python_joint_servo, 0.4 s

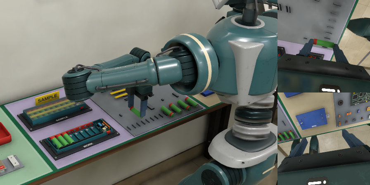R joints 101 82 -87 131 -79 100 -129, 313 -322 221, -1 -1 -100, -1 -100 1, 110. L joints 69 60 -88 137 -109 87 -13, 296 199 66, 0 0 -100, -100 1 0, 63. Torso joints 389. Base. Camera -739 1025 934, 67 -54 -52, -60 -80 5
right.servo_j([1.769, 1.435, -1.514, 2.292, -1.381, 1.753, -2.258])
right.gripper.move(0.110)
left.servo_j([1.202, 1.042, -1.538, 2.385, -1.907, 1.510, -0.227])
left.gripper.move(0.063)
torso.move(0.389)
base.move(0.000, 0.000, 0.000)

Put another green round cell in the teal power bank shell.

left.servo_j([1.190, 1.388, -1.496, 2.293, -1.825, 1.396, -0.651])
left.gripper.move(0.053)
